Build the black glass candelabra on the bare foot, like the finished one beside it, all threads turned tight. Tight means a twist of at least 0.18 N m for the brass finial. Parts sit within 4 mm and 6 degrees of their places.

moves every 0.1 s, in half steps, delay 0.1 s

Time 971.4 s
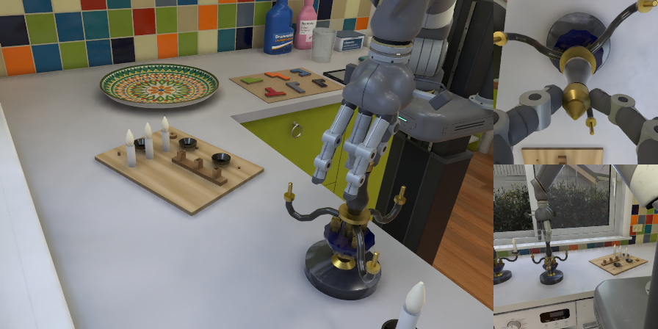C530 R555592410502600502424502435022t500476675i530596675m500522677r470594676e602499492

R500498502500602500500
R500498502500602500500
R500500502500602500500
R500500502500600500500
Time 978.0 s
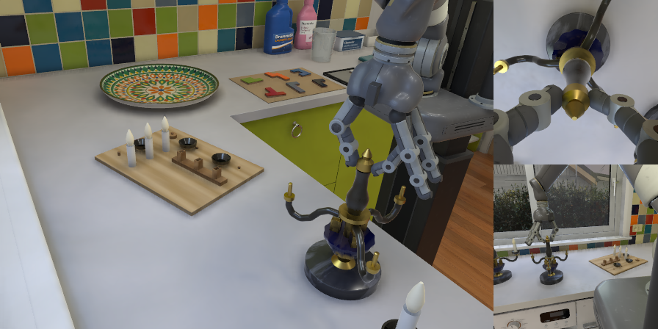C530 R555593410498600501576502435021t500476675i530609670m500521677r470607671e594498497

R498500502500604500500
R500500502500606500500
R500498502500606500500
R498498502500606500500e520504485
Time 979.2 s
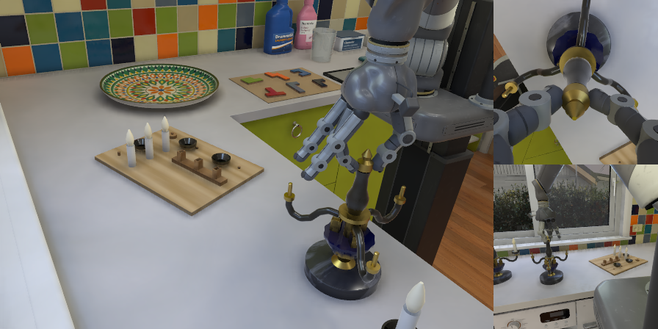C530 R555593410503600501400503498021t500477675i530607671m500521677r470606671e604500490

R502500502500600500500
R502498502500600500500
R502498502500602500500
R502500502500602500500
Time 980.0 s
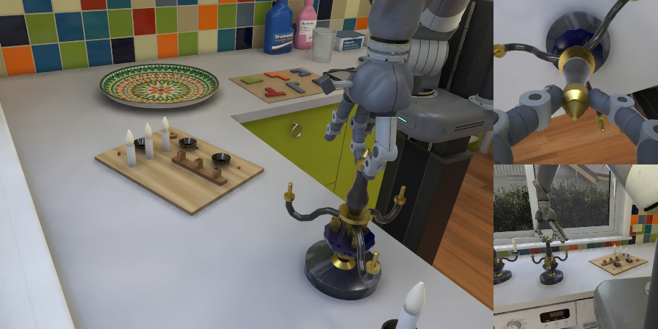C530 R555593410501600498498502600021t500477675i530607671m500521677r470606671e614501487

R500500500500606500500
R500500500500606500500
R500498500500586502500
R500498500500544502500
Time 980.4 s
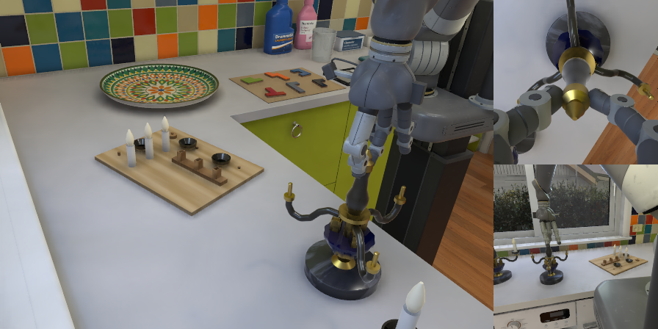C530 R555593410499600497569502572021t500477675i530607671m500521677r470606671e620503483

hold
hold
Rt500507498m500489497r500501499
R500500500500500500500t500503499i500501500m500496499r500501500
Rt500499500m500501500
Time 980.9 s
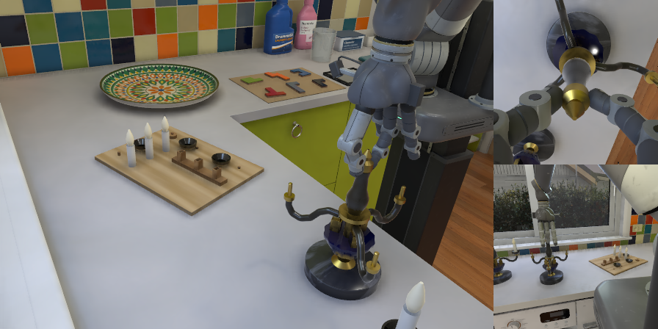C530 R555593410498600498577503564021t500477675i530607671m500521677r470606672e622503482

Rt500498500m500502500r500502499
Rt500497500i500500501m500503500
R500500500500498500500t500496500i500498502m500504500r500499501
R500500502500480500500t500496500i500499501r500499500
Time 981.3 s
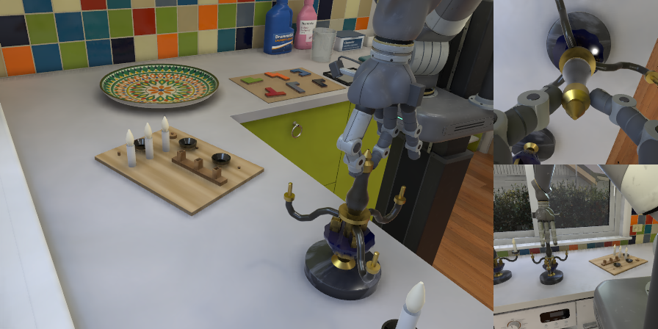C530 R555593410498600498577503564026t500475675i530607670m500524678r470607671e622503482

R500500502500456500500i500508495m500503500r500508495
R500498502500428500500t500497500i500513490m500502500r500508495
R500498500500406500500i500510492r500517488
R498500500500396500500i500506495m500501500r500511491
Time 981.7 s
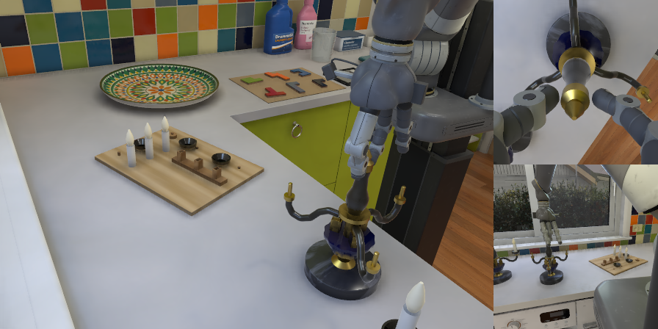C530 R555593410499600497552503585033t500471676i530612668m500527678r470609670e619502484

R498500500500394500500i500506496r500509492
R500500500500396500500i500513489m500501500r500507494
R500498500500398498500i500511491
R500498500500398498500
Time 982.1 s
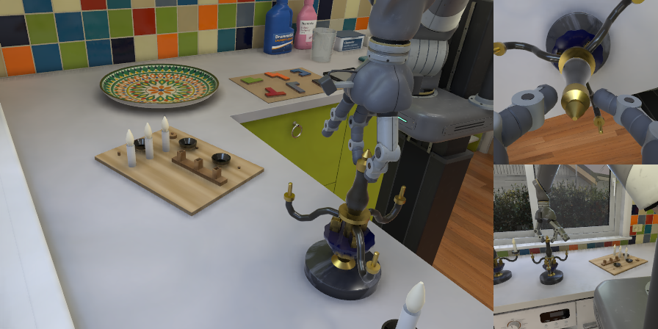C530 R555593410501600498475502597035t500470676i530617663m500528678r470621660e613500487

R500500500500398500500
R500500502500400500500
R500500502500400500500
R500500500500400498500
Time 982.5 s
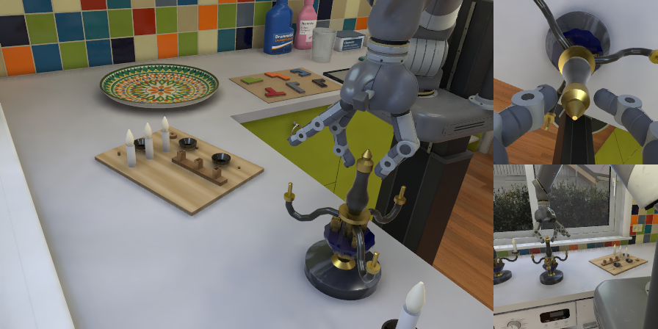C530 R555593410502600500414502551036t500470676i530624657m500529678r470625657e607500489

R500500500500400498500
R500500500498398500500
R500498500498396500500e489498504
R500498500500394500500
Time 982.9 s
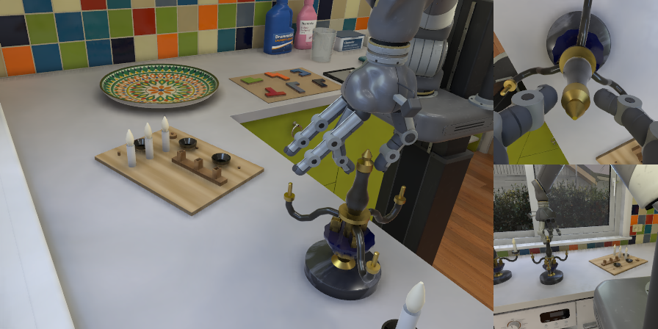C530 R555593410502600501403503475036t500470676i530624657m500529678r470625657e603499491

R502500498500394500500
R500500500500394500500
R500500502500394500500
R500500502500394500500
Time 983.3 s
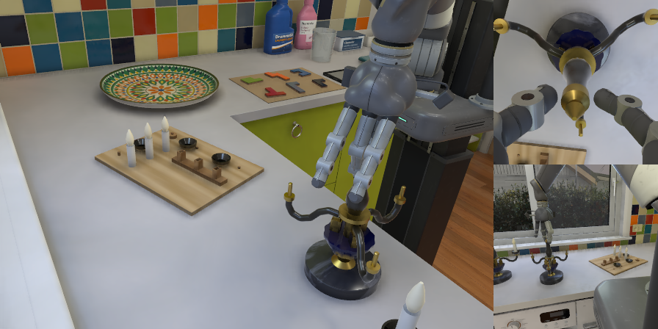C530 R555593410501600503452503412036t500469676i530624657m500529678r470625657e600499493

R500500500500394500500
R500500500500394500500
R500500502500394500500
R500500502500396500500
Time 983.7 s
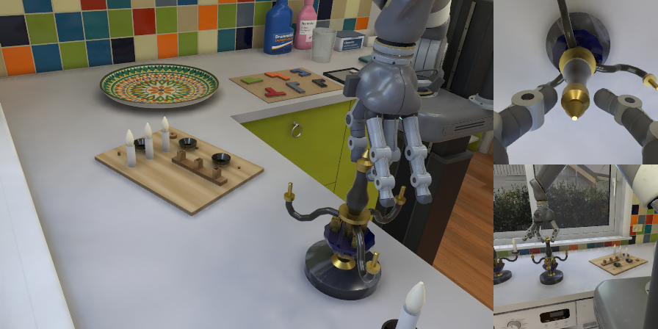C530 R555593410499600502531502405036t500469676i530624657m500529678r470625657e596499495

R500500500500398500500
R500500500500398500500
R500500500500398500500
R500500502500400500500t500504500m500495500
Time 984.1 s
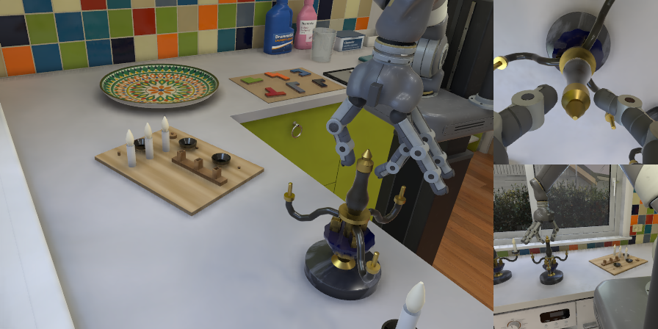C530 R555593410498600500590502456036t500469676i530624657m500529678r470625657e593498498

R500500502500400500500
R500498500500416500500t500504500e493500507
R500500500500456500500t500504500m500495500
R500500500500488500500t500504500m500496500
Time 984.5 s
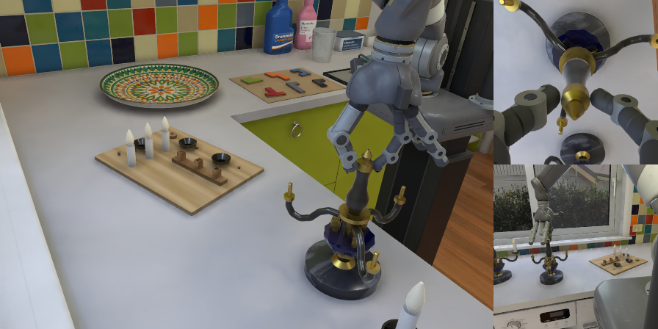C530 R555593410498600499596502527029t500473676i530624657m500524678r470625657e590498500

Rt500504500
R500500500500508500500t500502499m500496498r500499501
R500500500500528500500t500505498i500496503m500490496r500494505
R500500500500552500500t500508497i500492507m500485494r500493506
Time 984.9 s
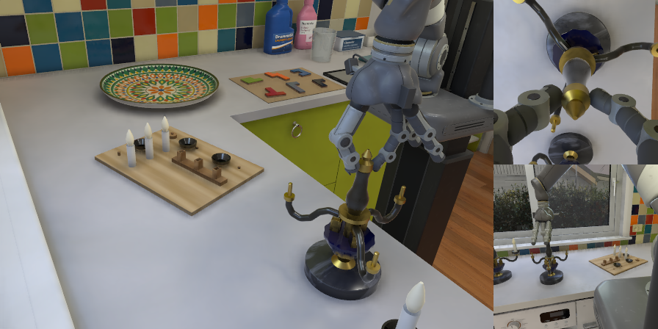C530 R555593410498600498595502530025t500475676i530624657m500523678r470625657e590498500

R500500500500578500500i500492507m500486495r500493506
R500498500500594500500i500492506m500486495r500492506
R500498500500600500500t500508498i500492506r500492506
R500500500500602500500i500492505r500492506
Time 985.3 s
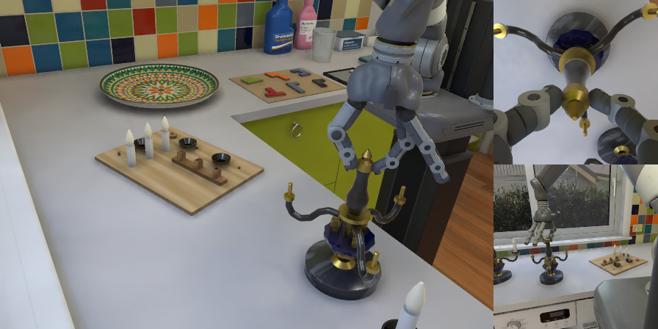C530 R555593410498600500597502476023t500476675i530616664m500522677r470617664e593498499

R500498500500602500500i500492505r500492505
R500498500500602500500i500492505r500492505
R500500502500604500500t500508497i500492505
R500500502500604500500i500493504r500494504
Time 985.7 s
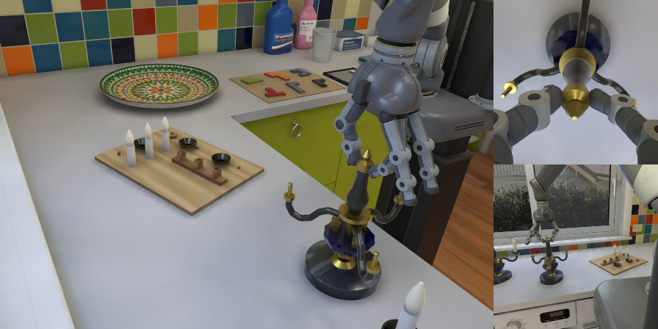C530 R555593410498600502552502415023t500476675i530606671m500521677r470606671e596499496

R498500502500606500500
R500498502500606500500
R500498502500606500500i500498501r500500499
R500500502500606500500e520502487
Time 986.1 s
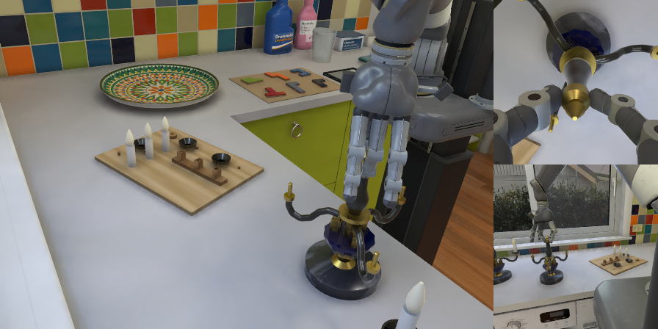C530 R555593410500600503474503404023t500476675i530600674m500522677r470601674e598499493

R500500502500606500500
R500498502500606500500i500498500r500496502
R500498502500604500500r500494503
R500500502500604500500
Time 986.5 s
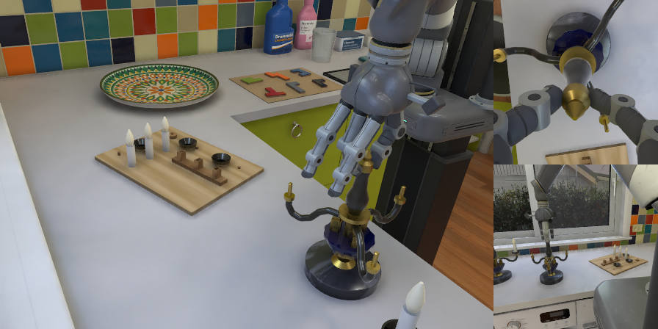C530 R555593410502600502412503453023t500476675i530598675m500522677r470601673e602500491

R500500502500602500500i500497501m500486496
R500498502500602500500
R500498502500602500500
R502500500500600500500
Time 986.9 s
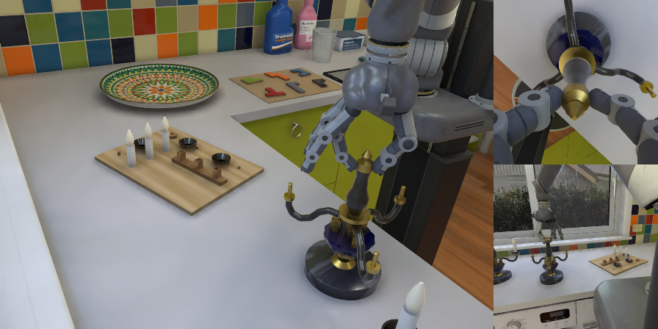C530 R554593410503600500405503530023t500476675i530595676m500521678r470596676e606500490

R502500500500600500500
R502500500500600500500
R502500500500602500500e530504486
R500500500500602500500
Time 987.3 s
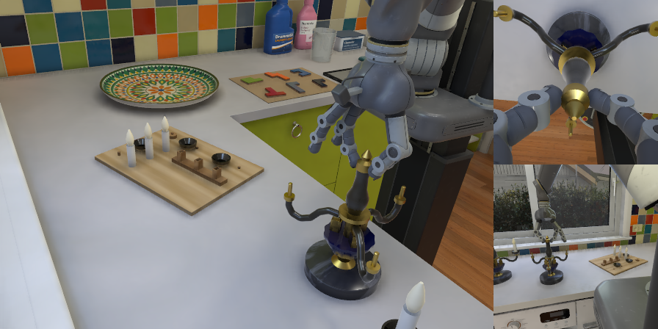C530 R555593410502600498453503588023t500476675i530594676m500521678r470596676e610500488

R500500500500602500500
R500500500500604500500
R500500500500606500500
R500500500502606500500
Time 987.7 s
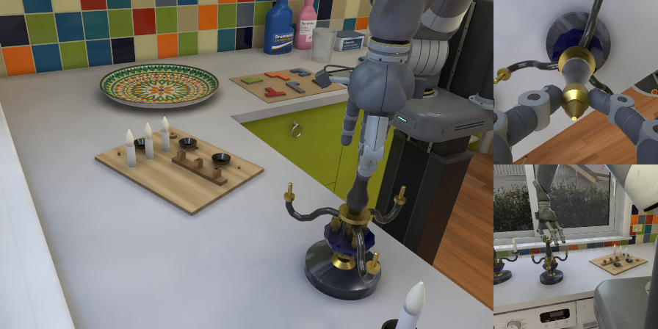C530 R555593410501600497530503596023t500476675i530594676m500521678r470596676e617501485

R500500500502582500500
R500500500500538502500
hold
R500500500500500500500
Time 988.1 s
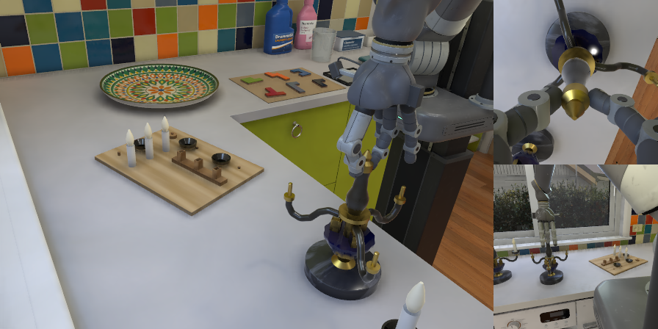C530 R555593410499600498577502564022t500476675i530594676m500521678r470596676e622503482

hold
hold
Rt500504499m500493498
R500500500500502500500t500501500m500499500
Rt500498500m500501500
